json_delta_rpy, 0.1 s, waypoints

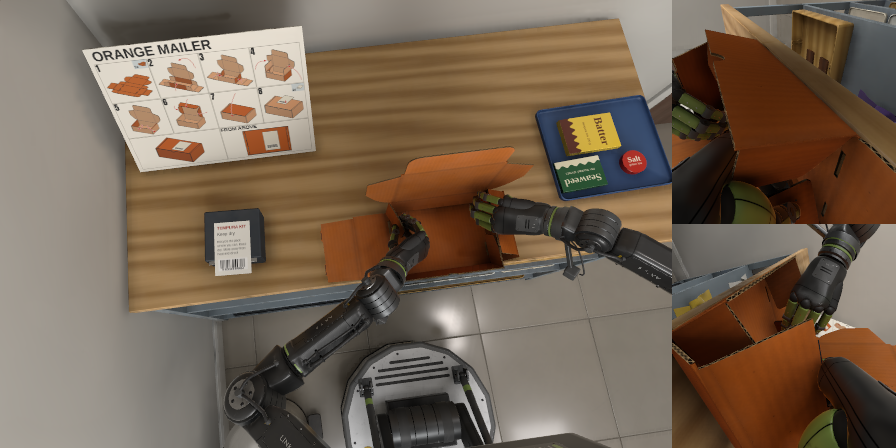R 538 -122 75, 63 9 -77, -7 100 6, 54, tips 2 8 123, 21 77 125, 4 78 125, -13 75 122, -28 77 109. L 525 76 38, 82 8 -57, -3 99 10, 0, tips 16 -40 124, 21 -53 126, 5 -50 124, -11 -46 120, -27 -48 109. Base. Camera 309 257 1026, 24 -4 -97, -13 -99 1

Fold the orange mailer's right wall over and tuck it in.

{"right": {"position": {"x": -8.0, "y": -2.2, "z": -22.1}, "rotation": {"roll": -5.6, "pitch": 4.6, "yaw": -3.7}, "grip": 0.41, "thumb": {"thumb_x": 13.1, "thumb_y": 12.2, "thumb_z": 1.4}, "index": {"index_x": 0.0, "index_y": -1.1, "index_z": 0.0}, "middle": {"middle_x": 0.0, "middle_y": -0.5, "middle_z": 0.0}, "ring": {"ring_x": 0.0, "ring_y": 0.4, "ring_z": 0.0}, "little": {"little_x": 0.1, "little_y": 0.5, "little_z": 0.0}}, "left": {"position": {"x": 0.5, "y": -0.5, "z": 1.0}, "rotation": {"roll": -0.4, "pitch": 8.7, "yaw": 0.0}, "thumb": {"thumb_x": 0.0, "thumb_y": -38.5, "thumb_z": -22.2}, "index": {"index_x": -3.9, "index_y": 30.0, "index_z": -17.1}, "middle": {"middle_x": 0.3, "middle_y": 5.5, "middle_z": -2.9}, "ring": {"ring_x": 0.8, "ring_y": 6.0, "ring_z": -3.1}}, "base": {"forward": -0.2, "left": -0.2, "turn_left": 0.0}}
